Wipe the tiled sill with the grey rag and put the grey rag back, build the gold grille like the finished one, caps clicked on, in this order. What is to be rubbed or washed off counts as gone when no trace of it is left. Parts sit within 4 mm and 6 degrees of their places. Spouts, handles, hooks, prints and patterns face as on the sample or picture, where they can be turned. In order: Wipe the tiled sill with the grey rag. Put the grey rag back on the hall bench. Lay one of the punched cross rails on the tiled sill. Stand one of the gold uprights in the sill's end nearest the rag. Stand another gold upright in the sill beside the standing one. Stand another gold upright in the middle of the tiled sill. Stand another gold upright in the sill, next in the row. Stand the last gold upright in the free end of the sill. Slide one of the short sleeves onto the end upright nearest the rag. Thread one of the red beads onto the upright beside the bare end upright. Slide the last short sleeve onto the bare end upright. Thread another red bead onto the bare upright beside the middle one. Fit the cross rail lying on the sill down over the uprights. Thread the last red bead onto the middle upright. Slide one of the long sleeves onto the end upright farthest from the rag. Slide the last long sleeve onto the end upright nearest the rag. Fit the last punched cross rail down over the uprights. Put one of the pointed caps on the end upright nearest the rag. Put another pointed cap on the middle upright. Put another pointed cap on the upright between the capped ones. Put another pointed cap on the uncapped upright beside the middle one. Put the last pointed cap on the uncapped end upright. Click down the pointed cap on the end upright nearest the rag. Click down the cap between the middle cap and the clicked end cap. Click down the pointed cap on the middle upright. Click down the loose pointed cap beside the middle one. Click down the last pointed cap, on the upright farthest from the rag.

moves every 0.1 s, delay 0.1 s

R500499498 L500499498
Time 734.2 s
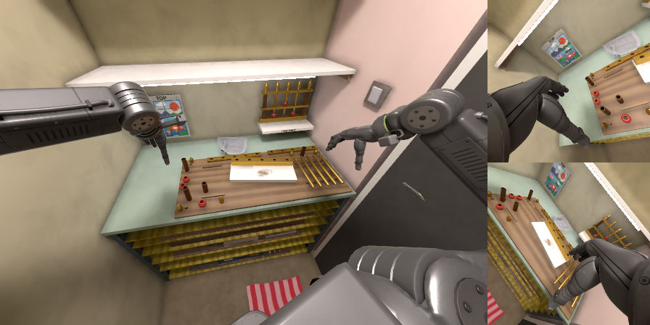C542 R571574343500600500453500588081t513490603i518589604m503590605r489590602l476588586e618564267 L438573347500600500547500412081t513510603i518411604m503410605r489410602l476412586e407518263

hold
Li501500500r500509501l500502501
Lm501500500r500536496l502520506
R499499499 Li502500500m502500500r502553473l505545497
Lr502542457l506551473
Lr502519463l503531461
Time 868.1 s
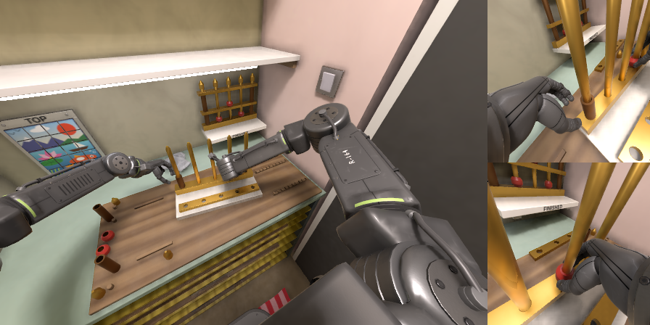C542 R484623377464588531563499577027t512519604i520558605m505558605r492536547l482535542e549547334 L426616360541591501497502400033t513484604i520438605m506438605r492466555l482467550e398557264

hold
R500500499
hold
hold
R499500499
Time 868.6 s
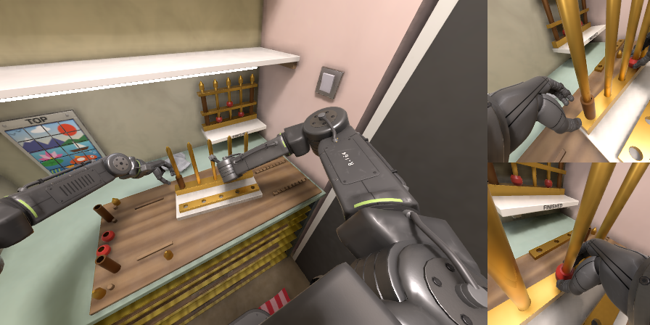C542 R484625377464588531563499577027t513519604i520558605m505558605r492536547l482535542e549549334 L426616360541591501497502400033t513484604i520438605m506438605r492466555l482467550e398558264

Rt500510498i500496499m500495498
Rt500503500i500499500m500498500
R499500499t500499500i500501500m500501500
Rt500499500i500501500m500501500
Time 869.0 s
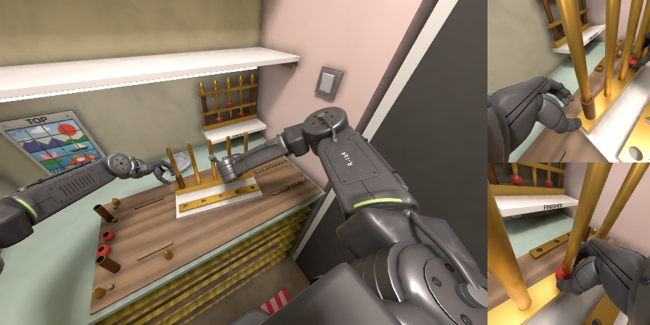C542 R484625377464588531563499577028t513518604i520558605m505559605r492536547l482535542e549549334 L426616360541591501497502400033t513484604i520438605m506438605r492466555l482467550e398558264

Rt500498500i500502500m500502500
Rt500498500i500503500m500502500
Rt500495500i500506500m500505500r500499501l500499501
Ri500506500m500506500r500500503l501498502
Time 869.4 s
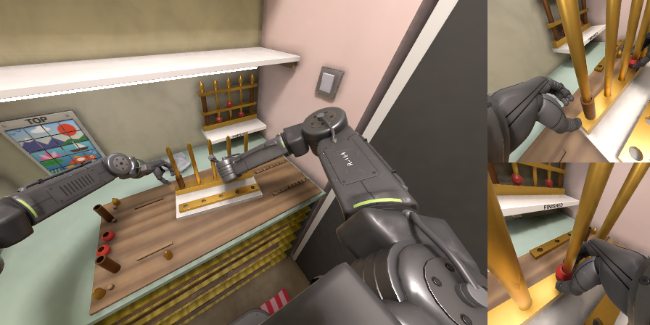C542 R484625377464588531563499577033t513516605i520561605m505561605r492536547l482535542e548549334 L426616360541591501497502400033t513484604i520438605m506438605r492466555l482467550e398558264

Rr500499504l500499503
Rr500499502l500499503
R501498498r500498503l500499505
R505497495r500498503
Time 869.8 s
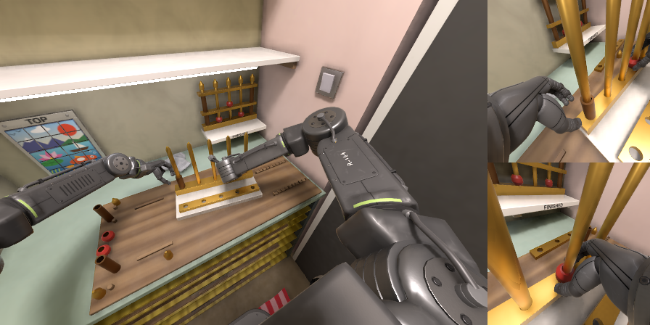C542 R484625377464588531563499577042t513512605i520567605m505567605r492535551l482534545e548549334 L426616360541591501497502400033t513484604i520438605m506438605r492466555l482467550e398558264

R511495490
R521492483r500500502
R532489477t500503500i500497500m500498500r500501502l500500501
R545488479501498501500t500504500i500498500
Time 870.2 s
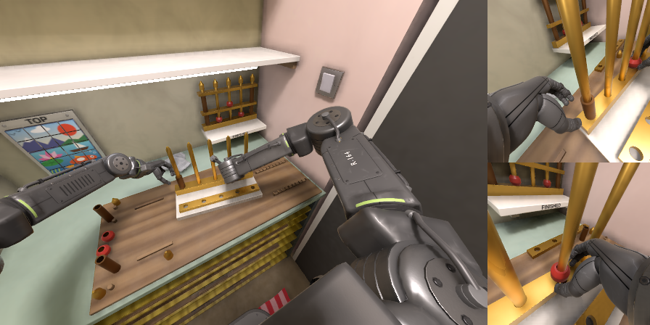C542 R487624374464588531563499577043t513511605i520567605m505567605r492533554l482533549e552548334 L426616360541591501497502400033t513484604i520438605m506438605r492466555l482467550e398558264

R557490486501497502500t500509499i500496499m500496499r500500499l501500499e567503482
R563493504501496503500t501514498i499493499m500494499r500500497l501500498e574512475
R563496521501495503500t500501500i500499500m500499500r500500501l500500501e572519470
R558498538501495502500t500495501i500502501l500500501e557515472
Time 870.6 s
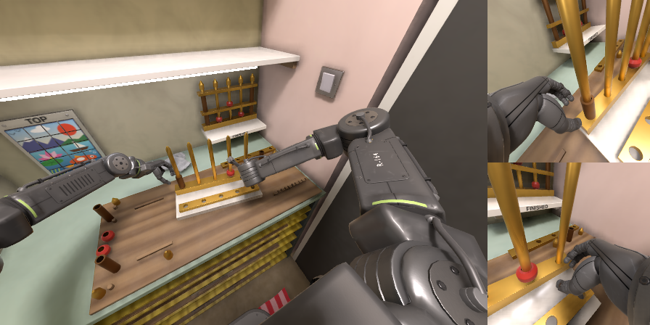C542 R500621370462587531562499579033t513518604i520563605m505563604r492534554l482533549e571548329 L426616360541591501497502400033t513484604i520438605m506438605r492466555l482467550e398558264

R552498549502495501500
R542497557501496501500
R533495563501496501500
R523494566500497500500
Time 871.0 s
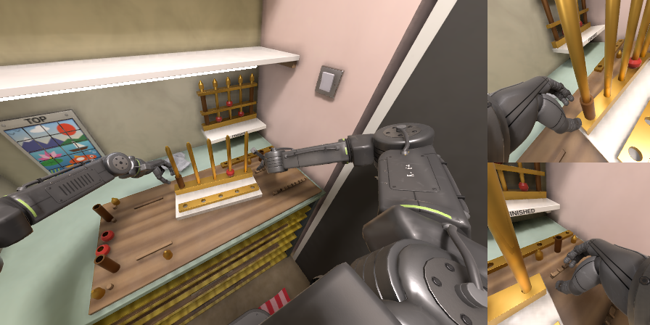C542 R519620385458586529557500582035t513516605i520563606m505563605r492534556l482533550e586552322 L425616360541591501497502400033t513484604i520438605m506438605r492466555l482467550e398557264

R514494566500497499500e474498515
R504497560e465499520
R496500550501498499500e462501520
R493504535501499499500e466503517 L500499498
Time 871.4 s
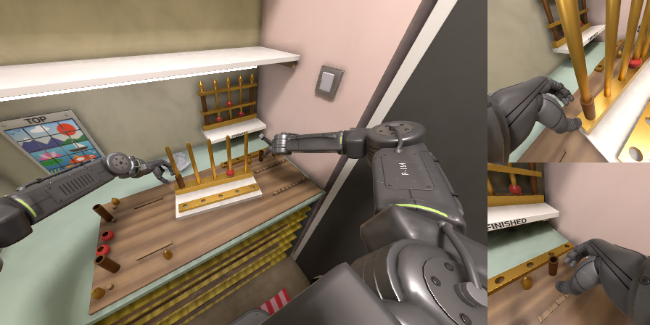C542 R525619405457586526554501584035t513516605i520564606m505563605r492534556l482533550e581551325 L425616360541591501497502400033t513484604i520438605m506438605r492466555l482467550e398557264

R493506521
R494504510
hold
R498500500500500500500
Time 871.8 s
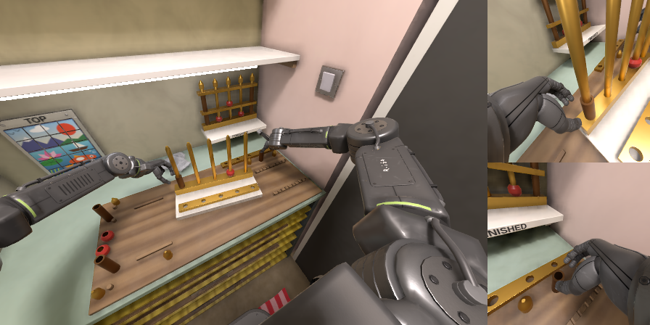C542 R523621415457587526553500585035t513516605i520564606m505563605r492534556l482533550e573552328 L426616359541591501497502400033t513484604i520438605m506438605r492466555l482467550e398557264

hold
hold
hold
R498505499
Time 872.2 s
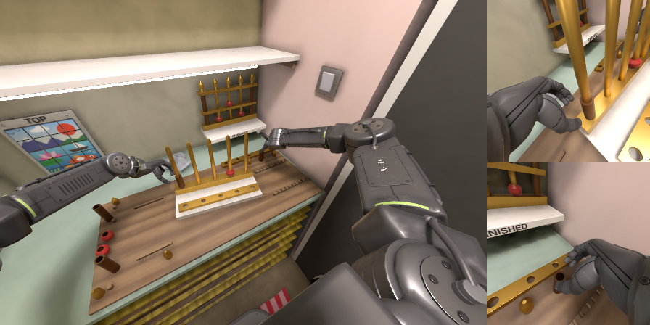C542 R523621415457587526553500585035t513516605i520564606m505563605r492534556l482533550e572552329 L426615360541591501497502400033t513484604i520438605m506438605r492466555l482467550e398557264

R497511499
R496518500
R496522501
R496522500
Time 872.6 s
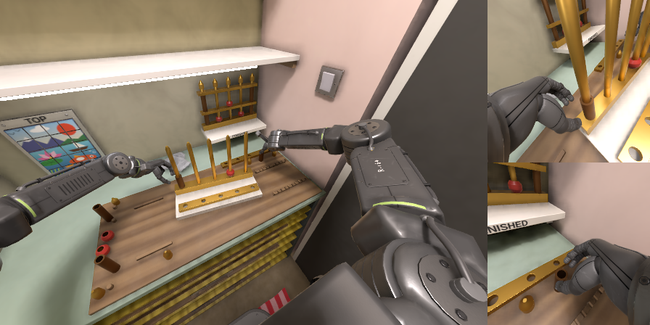C542 R522624415457587526553500585035t513516605i520564606m505563605r492534556l482533550e571554329 L426615360541591501497502400033t513484604i520438605m506438605r492466555l482467550e398557264

R497517500
R497510499
hold
R499501498
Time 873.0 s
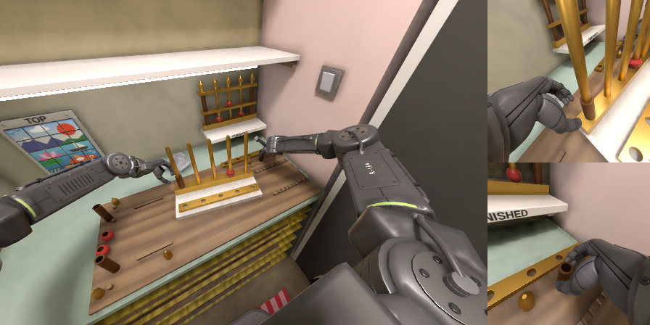C542 R521631416457587526553500585035t513516605i520564606m505563605r492534556l482533550e568558330 L426616359541591501497502400033t513484604i520438605m506438605r492466555l482467550e398557264

Rt500504500i500496500m500498501
Rt500506500i500494500m500492501
Rt500506499i500494499m500490500
Rt500506500i500493500m500494500
